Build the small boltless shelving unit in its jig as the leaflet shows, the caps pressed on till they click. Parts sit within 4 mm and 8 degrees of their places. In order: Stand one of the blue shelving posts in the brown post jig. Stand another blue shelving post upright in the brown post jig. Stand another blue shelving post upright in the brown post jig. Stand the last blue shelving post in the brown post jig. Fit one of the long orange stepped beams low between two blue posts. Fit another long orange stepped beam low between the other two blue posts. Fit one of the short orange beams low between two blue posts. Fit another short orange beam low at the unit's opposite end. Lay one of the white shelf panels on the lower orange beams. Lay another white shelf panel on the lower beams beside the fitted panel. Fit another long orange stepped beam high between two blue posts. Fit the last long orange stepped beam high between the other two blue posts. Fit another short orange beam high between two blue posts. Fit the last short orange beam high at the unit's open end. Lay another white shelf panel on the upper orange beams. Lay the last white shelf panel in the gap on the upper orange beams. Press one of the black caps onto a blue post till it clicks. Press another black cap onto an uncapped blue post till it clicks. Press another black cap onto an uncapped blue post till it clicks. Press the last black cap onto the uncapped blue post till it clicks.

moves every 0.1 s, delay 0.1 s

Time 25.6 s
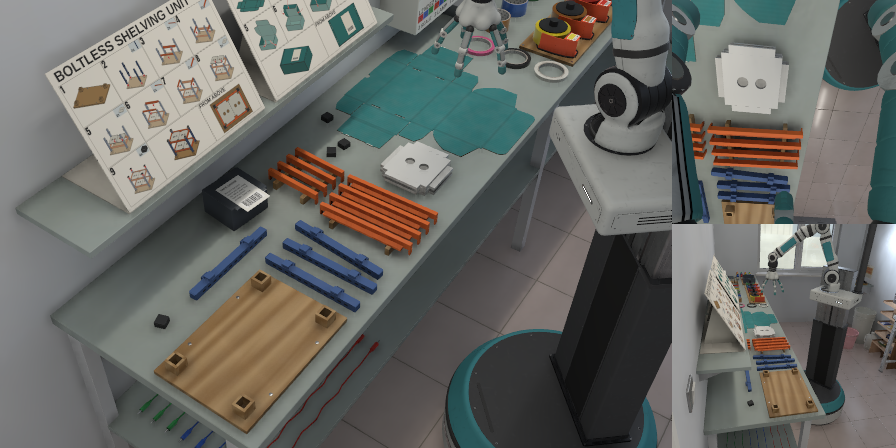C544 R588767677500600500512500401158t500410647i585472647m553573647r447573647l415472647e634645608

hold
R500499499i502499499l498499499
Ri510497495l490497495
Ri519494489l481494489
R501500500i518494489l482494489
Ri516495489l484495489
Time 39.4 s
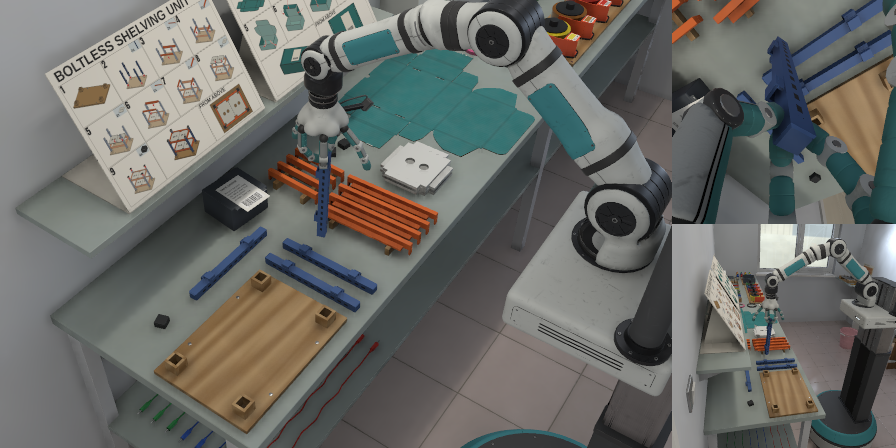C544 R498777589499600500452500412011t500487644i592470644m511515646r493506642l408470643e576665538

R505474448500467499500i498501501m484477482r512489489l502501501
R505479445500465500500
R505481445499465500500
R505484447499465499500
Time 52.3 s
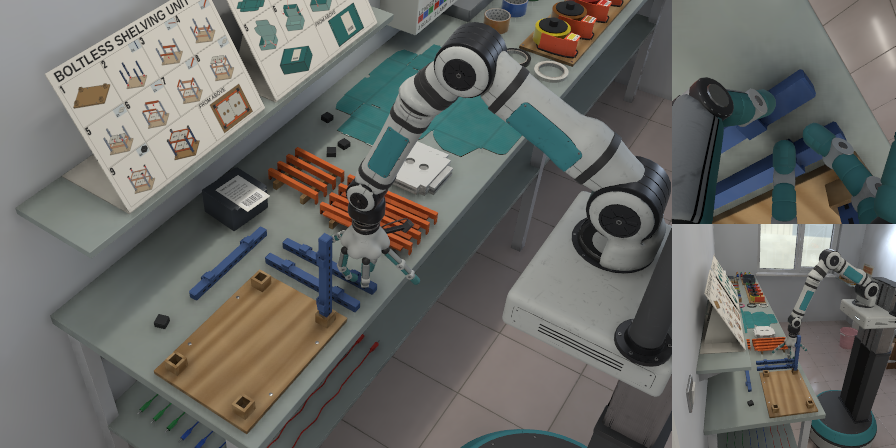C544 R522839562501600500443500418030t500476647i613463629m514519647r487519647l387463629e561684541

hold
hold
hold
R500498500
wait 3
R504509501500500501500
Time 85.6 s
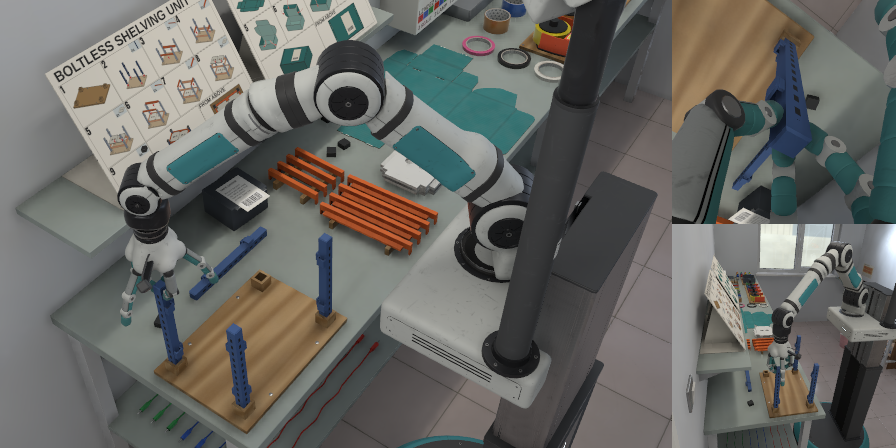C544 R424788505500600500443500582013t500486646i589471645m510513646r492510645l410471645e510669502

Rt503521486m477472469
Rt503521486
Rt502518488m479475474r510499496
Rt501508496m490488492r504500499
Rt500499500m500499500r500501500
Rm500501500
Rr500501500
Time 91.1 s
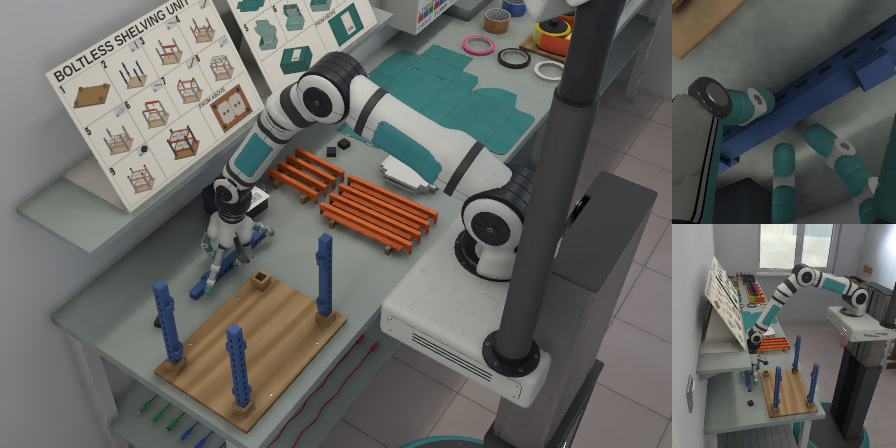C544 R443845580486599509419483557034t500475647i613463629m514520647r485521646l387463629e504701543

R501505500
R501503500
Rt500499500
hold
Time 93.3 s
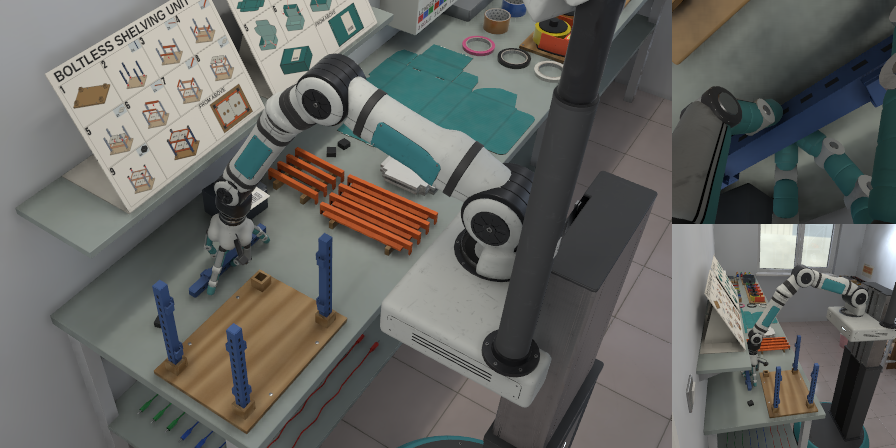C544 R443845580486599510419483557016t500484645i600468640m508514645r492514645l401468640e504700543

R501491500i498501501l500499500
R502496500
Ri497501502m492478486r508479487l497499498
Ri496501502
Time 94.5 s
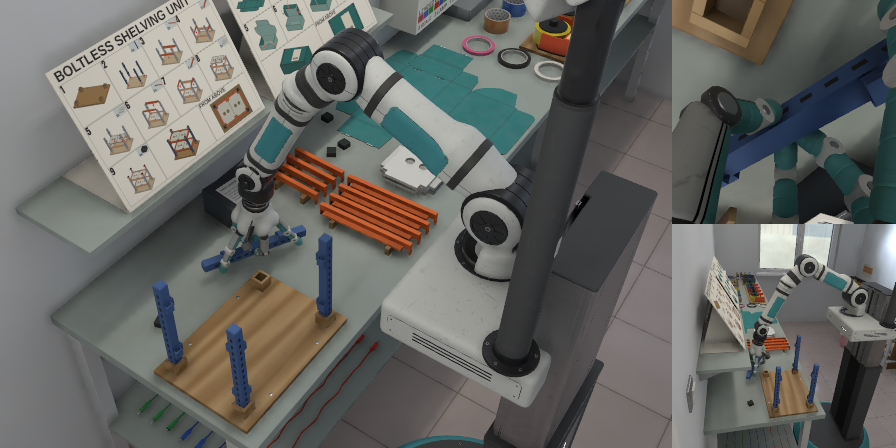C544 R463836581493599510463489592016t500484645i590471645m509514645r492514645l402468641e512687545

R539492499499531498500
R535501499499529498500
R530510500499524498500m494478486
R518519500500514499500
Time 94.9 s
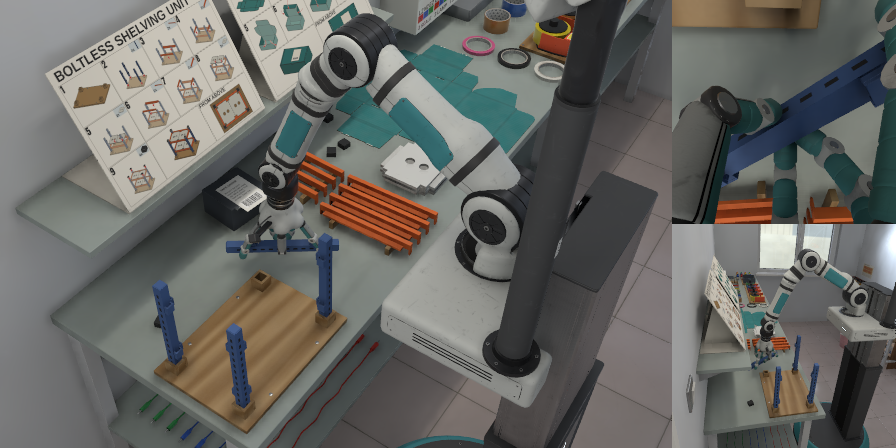C544 R477835581499600510500490600016t500484645i589471645m508513645r492513645l402468641e515683546

R508524499500506500500
R502520499t500527481m495478487r505478487
R502513500
R501507500
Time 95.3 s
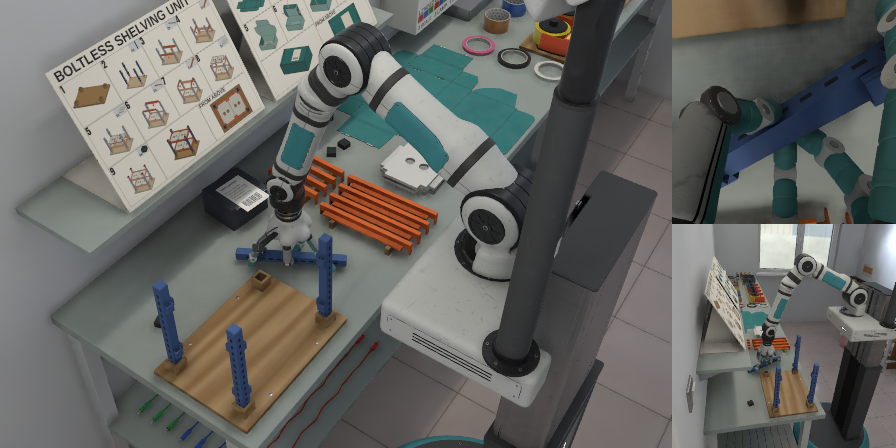C544 R480845581501600509509491599016t500484645i589471645m509513645r492513645l402468641e513690549

R501505500
R501504500
R501504500
Rm496478487r504478487
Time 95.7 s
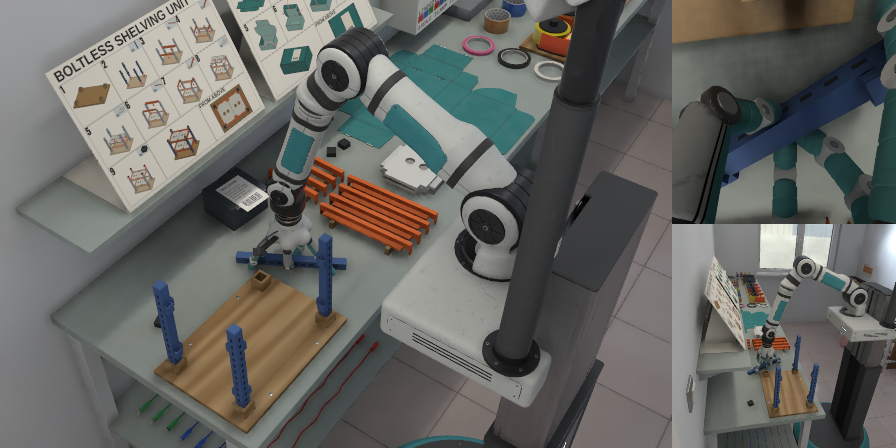C544 R480847581501600509509491599016t500484645i589471645m509513645r492513645l402468641e512692550

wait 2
Rt500521486m494485491r506485491
Rt500508496m499494497r501494497
Rt500499500m501500500r499500500l499500500
Rm501500500r499500500
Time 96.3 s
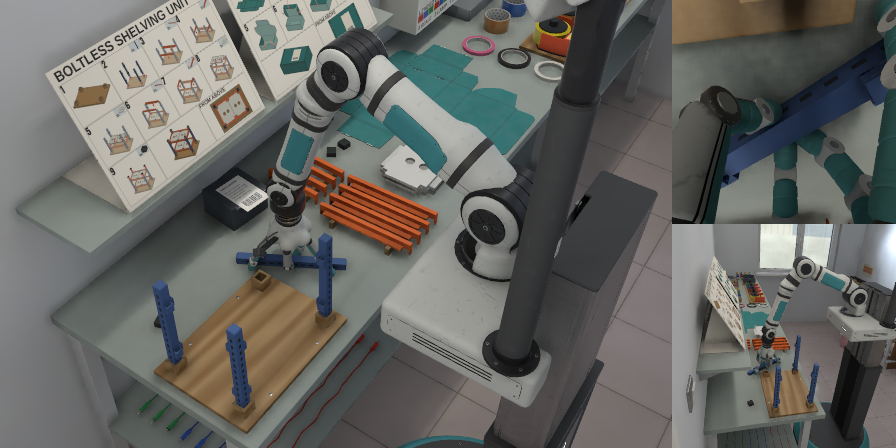C544 R480847581501600509509491599017t500483646i589471645m509514645r492514645l402468641e512692550

Rt500499500m501500500r499500500
Rm501500500r499500500
Rt500498499m502502499r498502499l501500501
Rt500495500i508497496m504504500r495504500l495498497
Rt500493500i513496492m505505500r494505500l491497493
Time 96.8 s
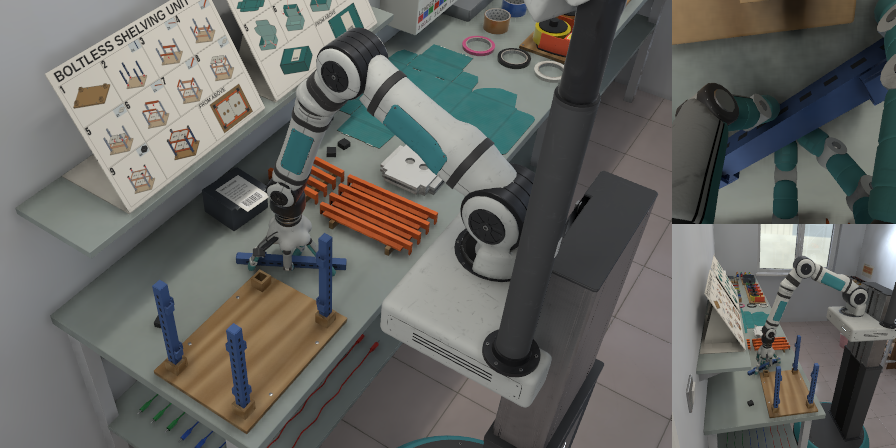C544 R480847581501600509509491599021t500481646i589471645m510516646r491516646l401468641e512692550

Rt500496501i513496492m504504501r496504501l490497492
Rt500497501i513496491m502502501r498502501l493498494
Rt500498501i510496493
R501499500i508497494l496499497
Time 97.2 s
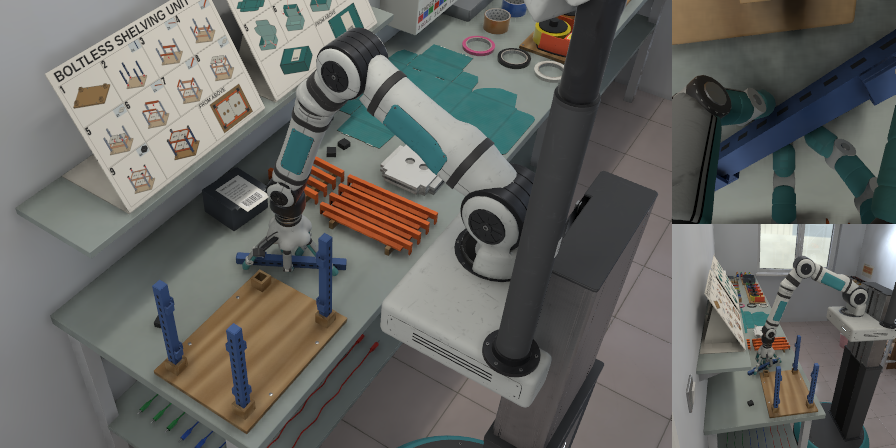C544 R480847581501600509509491599033t500476646i604466636m515520646r485520646l395466636e512692550

R501496500i506498495
R501493500t500498501
R501489500t500500501i503499497l496499497
R502486500t500501500l496499496
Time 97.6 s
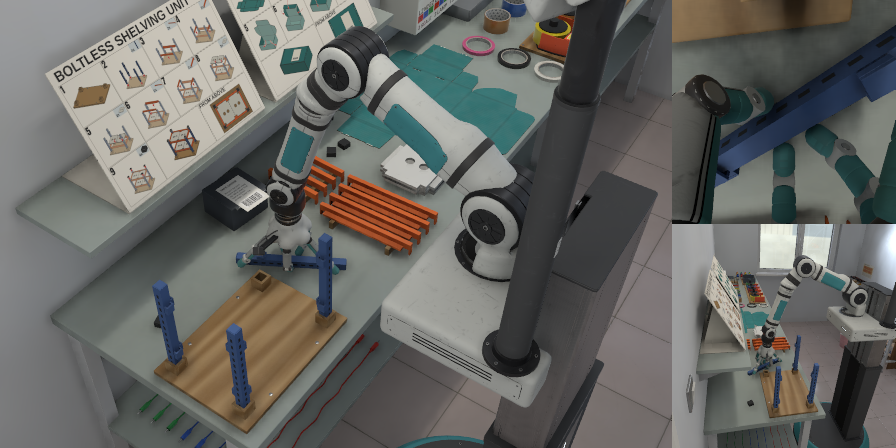C544 R480845581501600509509490599035t500474647i611464630m515520646r485520646l392465634e513690549

R501484500l496498496
R503484500t500502499m499499500r501499500l496498496
R513481499499500500500t500503499l498499498
R524476498496500500500t500507497i497501503m497496498r503496498l502501502
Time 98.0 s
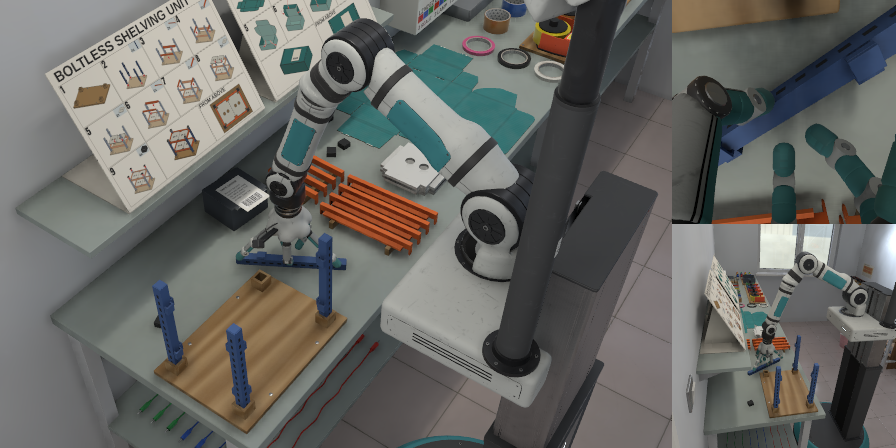C544 R480840581500600510509490599034t500475647i613463629m515520646r485520646l388464630e515686548

R532470498495500500500t500501500i500500501m500499500r500499500l499500500
R535469498495500500500t500503499i498501502m498497499r502497499l501500501
R529474498495500501500t500497502i501500499m501501501r499501501l499499499
R521481498
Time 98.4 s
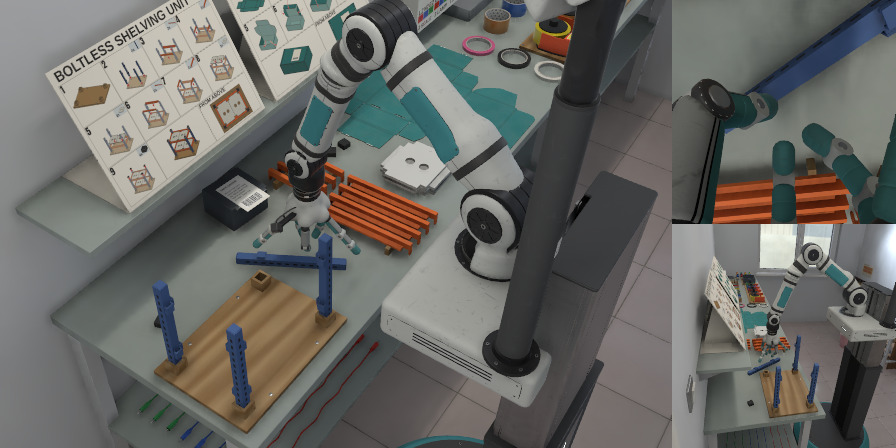C544 R493827580500600503509497600027t500479645i611464631m513517646r487518646l388464630e527672547

R511490499498500500500i504499496
Rl499500499
R501500500
hold
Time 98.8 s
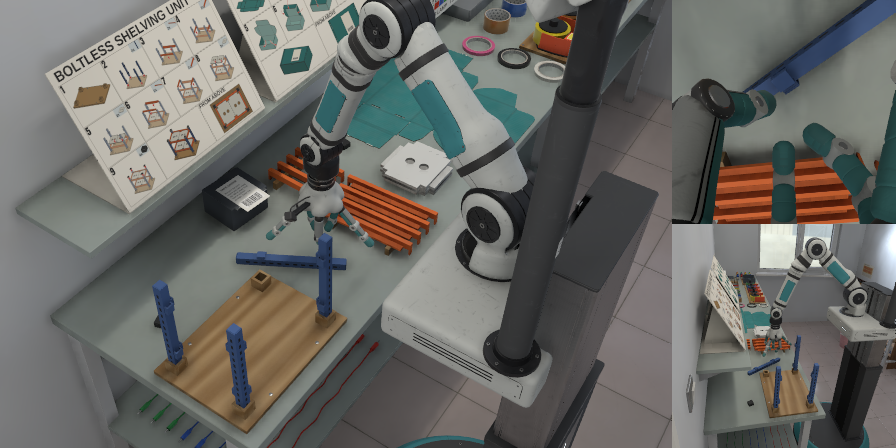C544 R497823580499600500509500600030t500477647i610464632m514519646r486519646l388463630e529670547

Rl498500498
hold
R501501500
R501508500e499509500
R501517500l497499497e499518500
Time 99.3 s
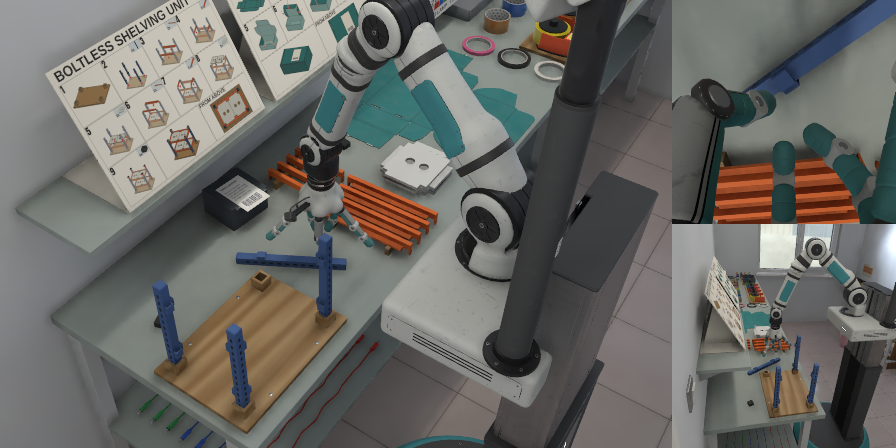C544 R497824580500600500509500600030t500477647i611464631m514519646r486519646l389464631e529671547

R501522499e499523500
R501522500e499523501
R501519500l498499498e500521500
R501512500e501515498
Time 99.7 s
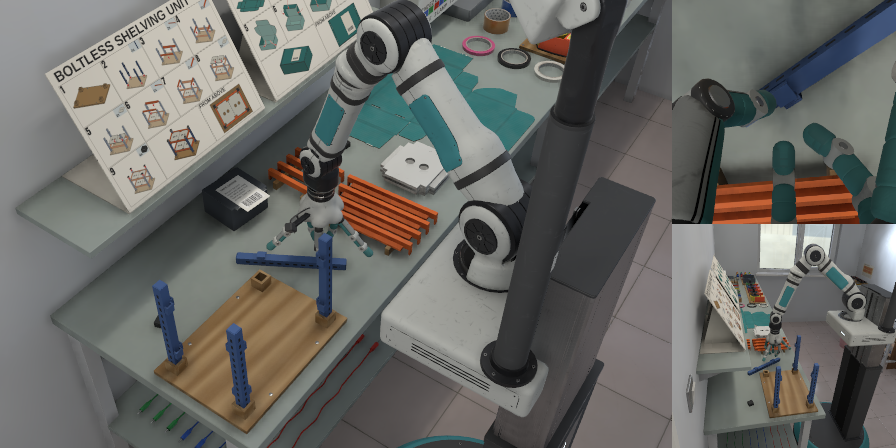C544 R497833580500600500509500600030t500477647i611464631m514519646r486519646l388464630e529679548

hold
Rl500500499
hold
hold
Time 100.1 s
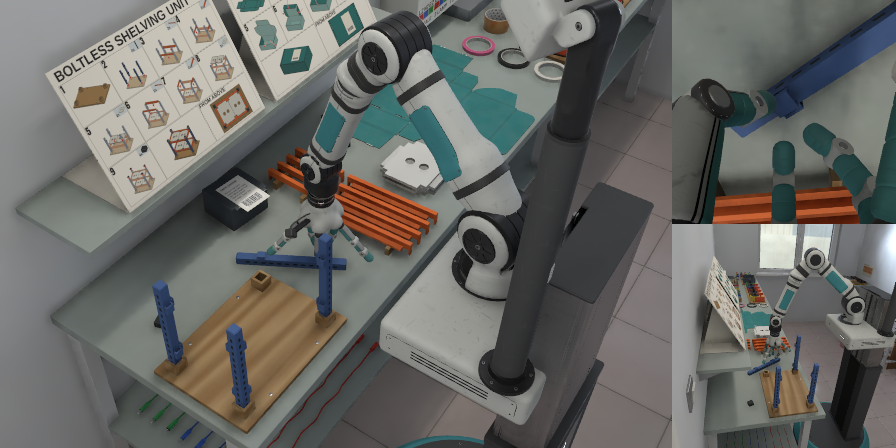C544 R497836580500600500509500600030t500477647i611464631m514519646r486519646l388464630e530682547

Rl497499497
R504501500l496499496
R513504499l496499496
R520507498l496499496
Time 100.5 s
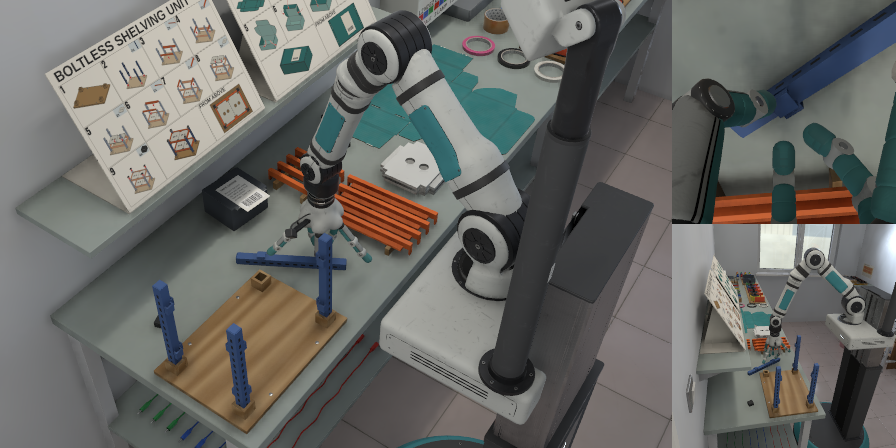C544 R498836580500600500509500600030t500477647i611464631m514519646r486519646l390464632e530682548

R522507498
R517506498
R509503499
hold
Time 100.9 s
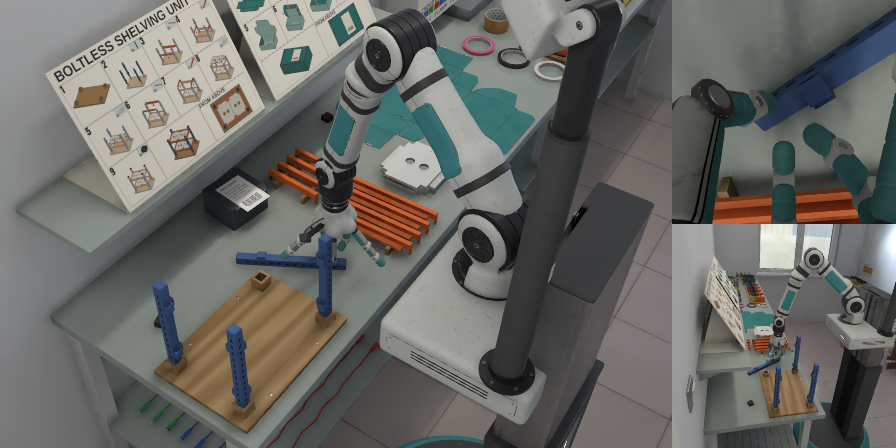C544 R505839579499600500509500600030t500477647i611464631m514519646r486519646l389464631e532682550

hold
R501507499500500499500
R500514500500499499500
R500516500
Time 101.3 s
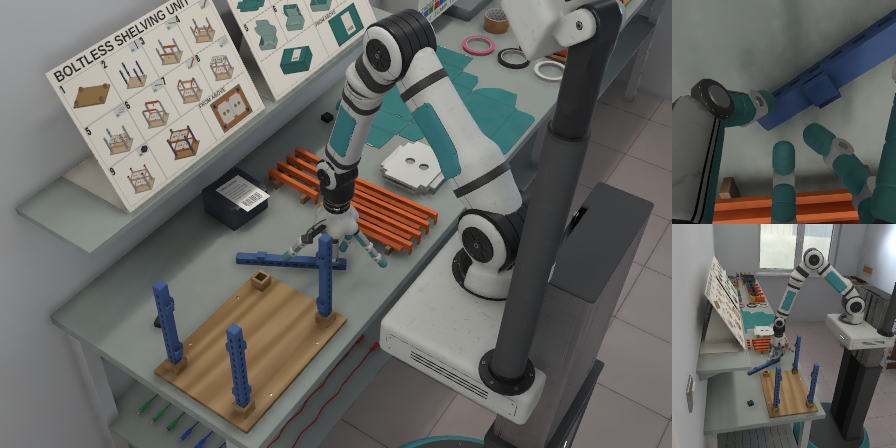C544 R506842579500600500508500600030t500477647i611464631m514519646r486519646l389464631e530685551

R500514500
R501509500
R501505500
hold
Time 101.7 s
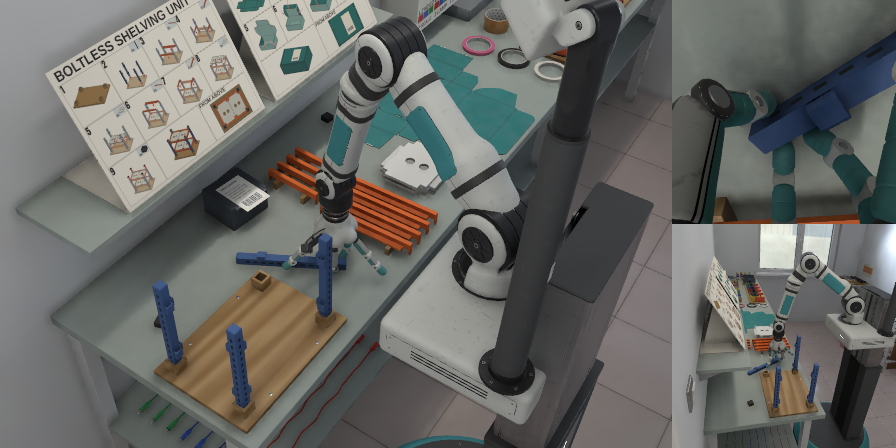C544 R506847579501600500508500600030t500477647i611464631m514519646r486519646l389464631e528689553

hold
Rt500502500i502499498m499499500r501499500l498499498
Rt500505500m497496500r503496500
Rt500505500r503497500
Rt500506500m497496500r503496500
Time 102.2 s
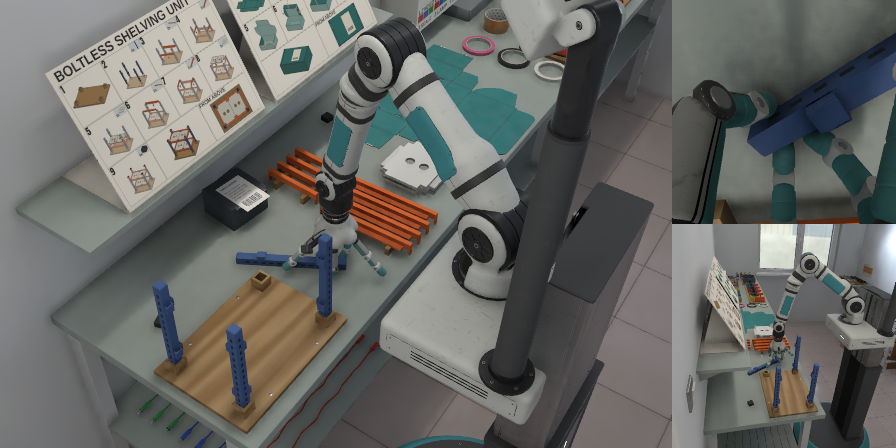C544 R506847579501600500508500600025t500480647i611464631m512517647r487517646l389464631e528689553

Rt500505500m497496500r503496500
Rt500500499m500500499r503496500
Rt500504498m498498499r501498499
Rt500507496i498500501m497495497r502496497l501500501
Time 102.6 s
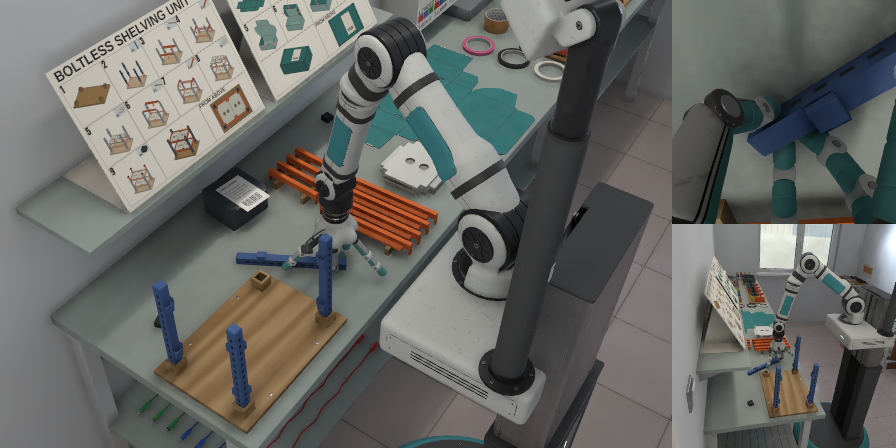C544 R506847579501600500508500600021t500481647i611464631m511515647r490515647l389464631e528689553

Ri495501504l504501504
Rt500507497i494502505l506502505
Ri496501503l506502505
Ri498501501l505502504
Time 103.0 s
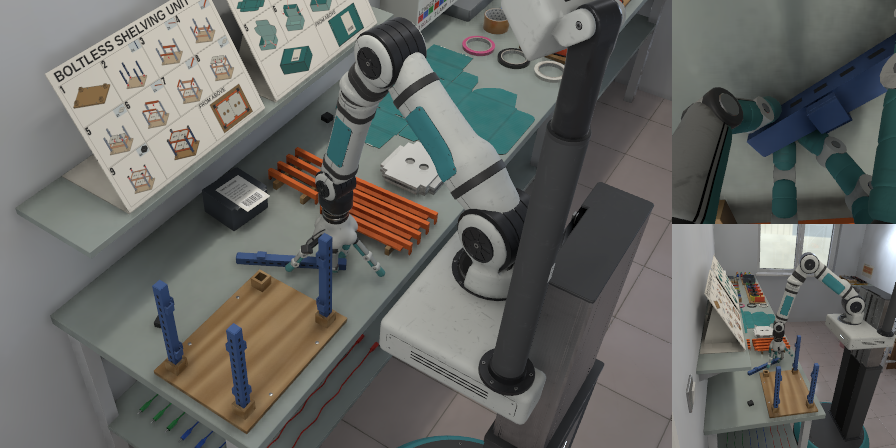C544 R506847579500600500508500600019t500483647i603466638m510515646r490515647l394465635e528689553

Rm499495498r502495498l505502504
R501496500
R501491500
R501484499
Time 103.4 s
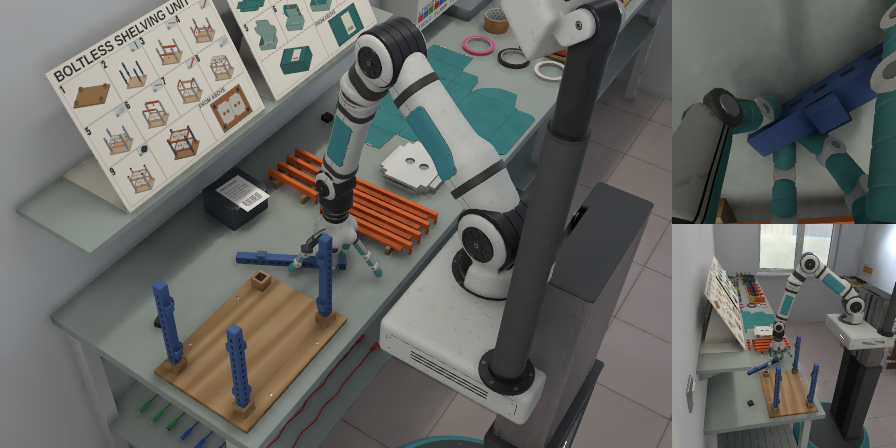C544 R506846579501600500508500600019t500483647i598468641m510515647r490515647l398467639e529688553

R501477499
R501472499
R501468500
R501464500
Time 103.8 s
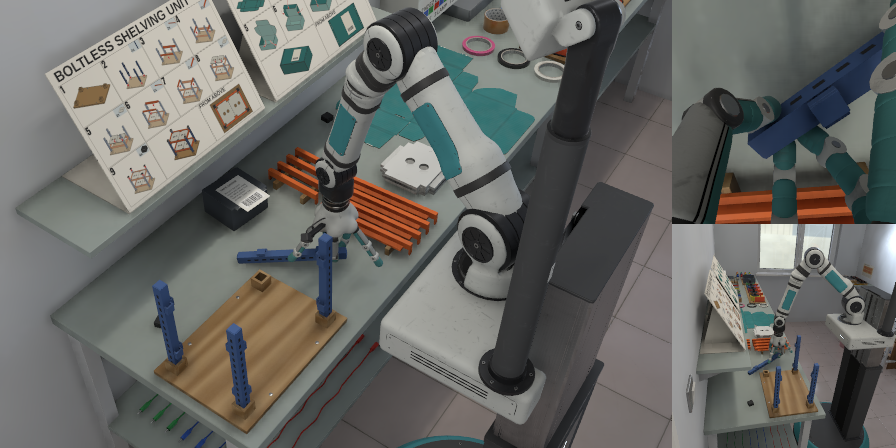C544 R506835579500600500508500600019t500483647i598468641m510515647r490515646l399467639e534679547

R501461500
R500458500
R498456500
R493456501i504499497m499494498r500496498
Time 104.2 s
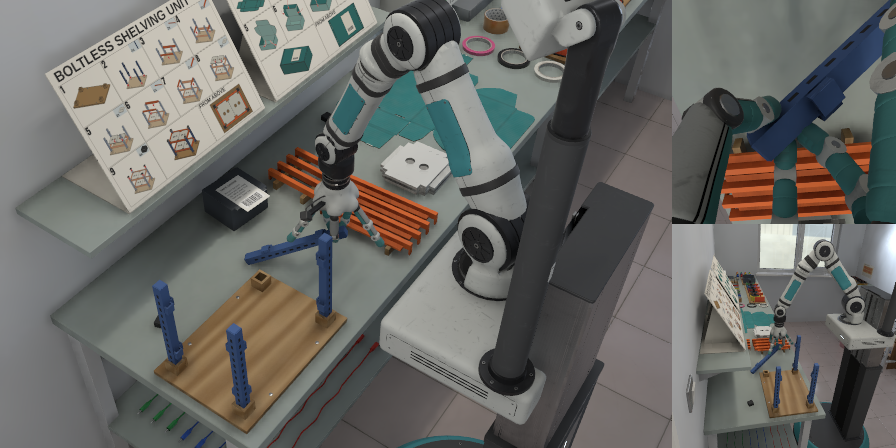C544 R505817579500600500508500600019t500483647i598468641m510515647r491515646l399467639e542669538

R488457501
R480460502
R473463502
R466469503m500494497r498496499
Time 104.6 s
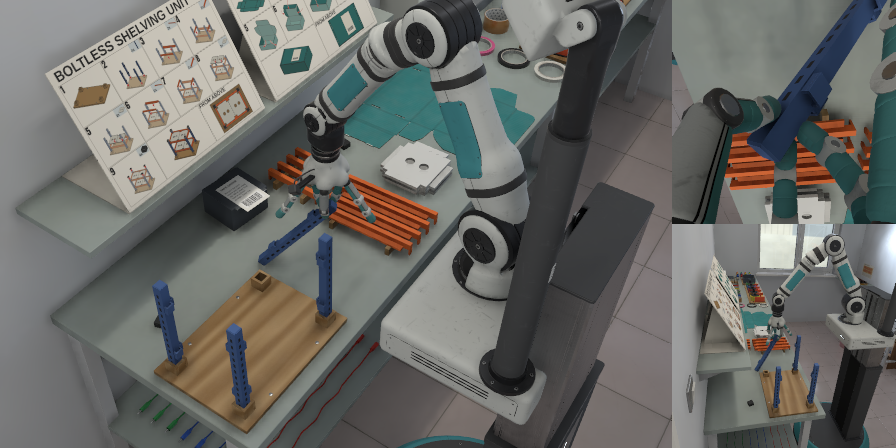C544 R499802580501600500508500600019t500482647i598468641m510514647r491514646l399467639e545664531

R460473503
R457479504
R457483504m497500499r503495497
R460489503
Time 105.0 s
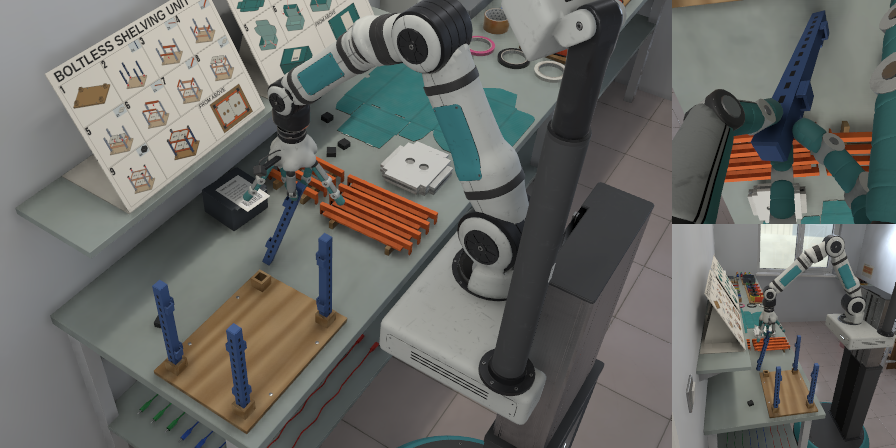C544 R481792581501600500508500600016t500485646i598468641m510509644r487515647l399467639e542665529

R465493503t500504498r505495497
R480496502
R494497501
hold
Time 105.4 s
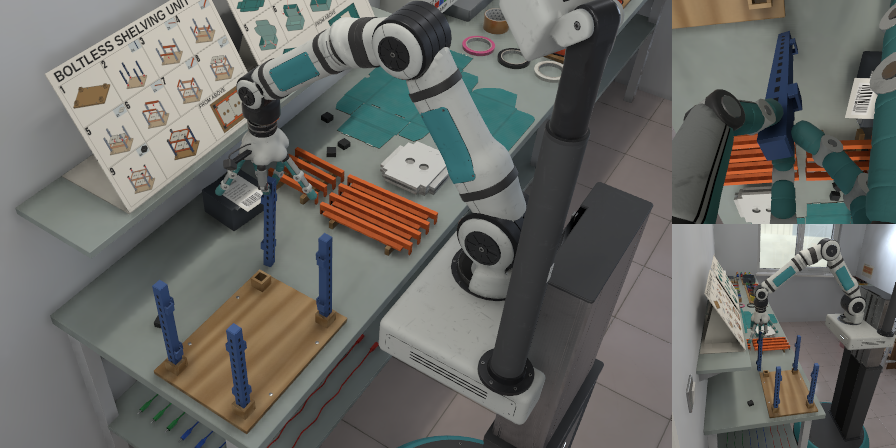C544 R468789582501600500508500600016t500485646i598468641m509510644r488515647l399467639e535669531

hold
hold
hold
R501495500t500511494i505498496m494495496r508490494l499499499
